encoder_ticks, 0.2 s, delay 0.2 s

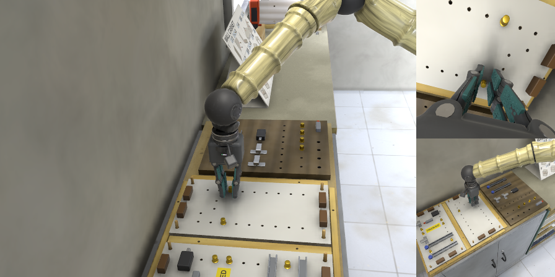R joints 125 24 48 89 -55 -68 -35, 817 -95 60, 0 0 -100, 99 -14 0, 19. Torso joints 546. Base. Camera 770 837 777, 8 -85 -52, -100 -4 -9
3468,2316,2594,3063,1419,1274,1646,19,546,0,0,2048

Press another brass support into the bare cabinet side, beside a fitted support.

3501,2341,2597,3089,1426,1253,1645,24,545,0,0,2048
